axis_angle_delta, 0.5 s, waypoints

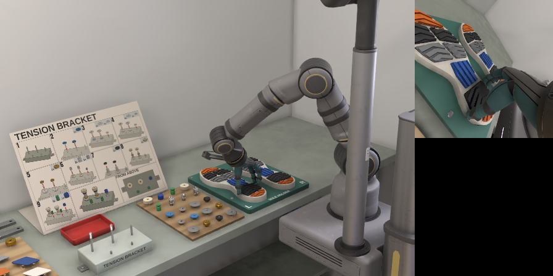R 346 145 43, -7 -4 -100, 17 -98 2, 72, tips 12 -2 104, 18 82 105, 3 82 105. Base. Camera -843 1229 844, 73 -57 -37, -63 -78 -4

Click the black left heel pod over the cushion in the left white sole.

position: -0.2 0.5 1.8; rotation: 0.96 -0.28 -0.06 8.2; gripper: 7.6; thumb: 0.0 -0.2 0.0; index: 0.0 0.1 0.0; middle: 0.0 0.1 0.0
